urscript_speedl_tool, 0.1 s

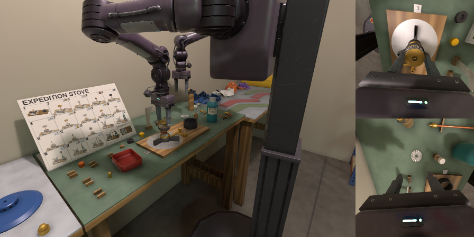R 15 252 1141, -1 100 0, 83 0 -56, 62. L -76 313 792, 0 100 0, -74 0 67, 51. Base. Camera 434, -1 36 93, 100 4 0

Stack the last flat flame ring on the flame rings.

speedl(in_tool([-0.004, 0.002, -0.003, 0.00, 0.00, 0.00]), a=5) # right
rq_move(110) # right
speedl(in_tool([0.002, -0.003, 0.039, 0.00, 0.00, 0.00]), a=5) # left
rq_move(161) # left
set_base([0.000, 0.000, 0.00])
